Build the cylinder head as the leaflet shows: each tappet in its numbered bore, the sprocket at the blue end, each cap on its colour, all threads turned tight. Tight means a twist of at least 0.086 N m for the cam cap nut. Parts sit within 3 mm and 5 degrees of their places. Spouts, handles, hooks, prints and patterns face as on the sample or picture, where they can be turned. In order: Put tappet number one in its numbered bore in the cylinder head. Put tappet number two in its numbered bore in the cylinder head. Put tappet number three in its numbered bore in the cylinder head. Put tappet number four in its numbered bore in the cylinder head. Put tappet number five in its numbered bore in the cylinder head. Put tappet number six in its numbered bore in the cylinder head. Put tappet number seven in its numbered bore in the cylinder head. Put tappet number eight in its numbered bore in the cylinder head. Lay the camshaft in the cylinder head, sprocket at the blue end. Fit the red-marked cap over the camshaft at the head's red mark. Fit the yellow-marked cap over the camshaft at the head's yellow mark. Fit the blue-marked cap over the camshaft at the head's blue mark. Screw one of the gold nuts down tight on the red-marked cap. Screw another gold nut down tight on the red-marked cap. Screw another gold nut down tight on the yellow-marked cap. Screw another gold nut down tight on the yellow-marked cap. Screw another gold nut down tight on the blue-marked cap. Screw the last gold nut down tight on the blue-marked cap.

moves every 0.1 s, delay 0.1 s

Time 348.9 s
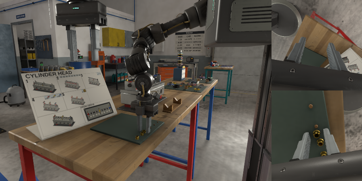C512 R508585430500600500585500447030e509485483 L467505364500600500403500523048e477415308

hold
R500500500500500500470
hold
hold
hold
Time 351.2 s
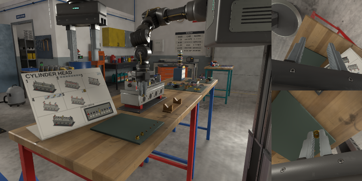C512 R508555483500600500585500553012e525451530 L467505364500600500403500523048e477415308

R500477555500468500500
R500477555500468500500
R499477556501467500500
R499479555501468500500e537490523
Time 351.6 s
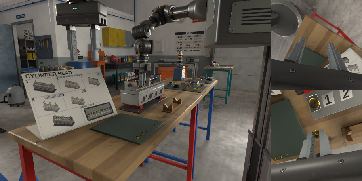C512 R508546504500600499556501583012e540443544 L467505364500600500403500523048e478415308

R500480556501468500500e537493521
R501480557500468500500
R500481557500467500500
R500482557500467500500
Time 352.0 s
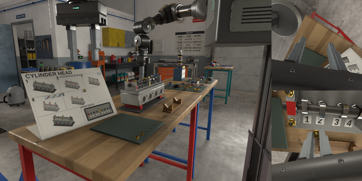C512 R509538525500600500517500598012e555440552 L467505364500600500403500523048e477415308

R500486557501468500500
R500491557501468500500
R499497550501472500500e509504504
R500503537501479500500e506505503
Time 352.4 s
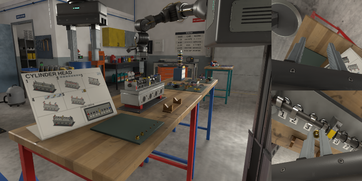C512 R509533547500600500475500597012e563437555 L467505364500600500403500523048e477415308

R500508522501486500500
R500511511500489500500
R500510505500493500500
hold
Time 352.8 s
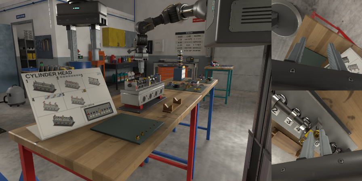C512 R509535558500600500454500589012e564439556 L467505364500600500403500523048e477415308

R500502500
hold
hold
R500500500500499500500
R499501499
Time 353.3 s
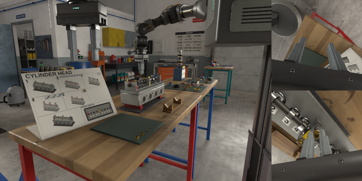C512 R509537558500600500452500587012e563440556 L467505364500600500403500523048e477415308

R499502499
R500504499
R500505500e501506501
R500506500e501508501
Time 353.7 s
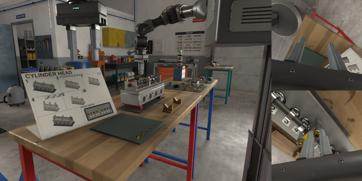C512 R509537558500600500451500587012e563440556 L467505364500600500403500523048e477415308

R500506500e501508501
R501507500e501507501
R500506500
hold
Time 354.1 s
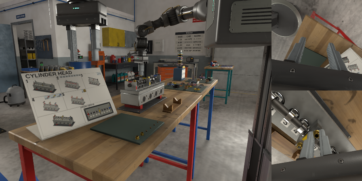C512 R509540558500600500451500587012e563443556 L467505364500600500403500523048e478415308

hold
hold
R500500500500523500500
R500500500500546500500
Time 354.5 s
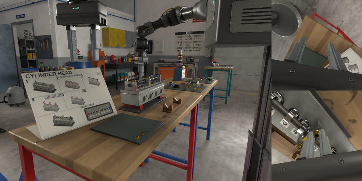C512 R509541558500600500451500587012e563444556 L467505364500600500403500523048e477415308

R500501500500562500500
R500501500500563500500
R500501501500563500500
R500501501500563500500e502506501
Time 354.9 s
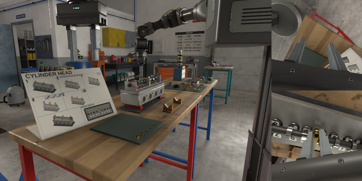C512 R509541558500600500517500599012e564447557 L467505364500600500403500523048e477415308

R500501501500563500500
R500501501500562500500
R500501501500562500500
R500501501500563500500e502504500
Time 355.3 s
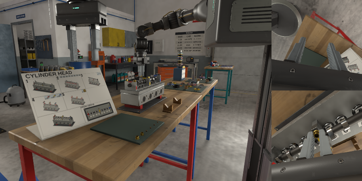C512 R509541558500600500584500555012e565449557 L467505364500600500403500523048e477415308

R500501501500562500500e499498500 Le500500500
R500501501500563500500
R500501501500562500500
R500501501500563500500e499499500 Le500500500
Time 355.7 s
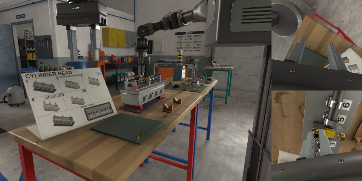C512 R509541558500600500597500476012e565450557 L467505364500600500403500523048e477415308

R500501501500563500500
R500501501500563500500
R500501501500562500500e500501500
R500501501499562500500e499496500
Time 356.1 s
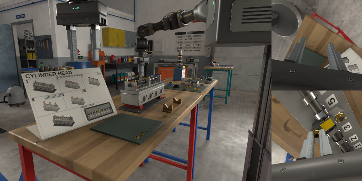C512 R509541558500600500548500412012e565451557 L467505364500600500403500523048e477415308

R500501501500562500500
R500501500500563500500e499499500
R500501500500563500500
R500501500499559500500e499500501
